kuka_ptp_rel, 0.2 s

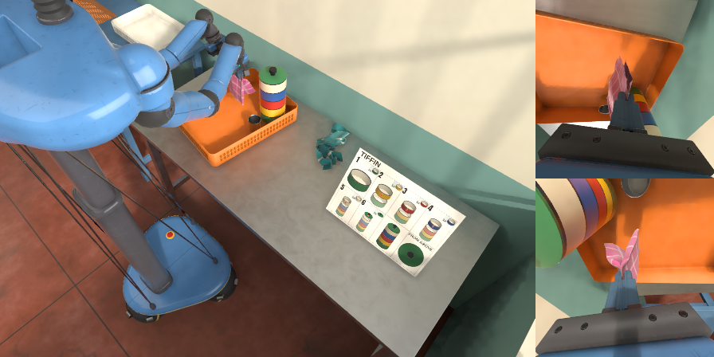R joints -27 43 60 4 -85 -56, 663 100 248, 24 21 -95, -97 15 -21, 2. L joints 5 37 71 17 -99 -101, 679 203 249, 17 -27 -95, 97 -15 21, 2. Torso joints 822. Base. Camera -213 -894 1298, 42 40 -81, 68 -73 -1

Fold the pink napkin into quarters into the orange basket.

R: PTP_REL {A1 0.27, A2 0.84, A3 -7.38, A4 -1.50, A5 8.76, A6 -1.17}
R: GRIP(2.0)
L: PTP_REL {A1 -0.09, A2 0.30, A3 -6.48, A4 0.54, A5 8.64, A6 -2.34}
L: GRIP(1.4)
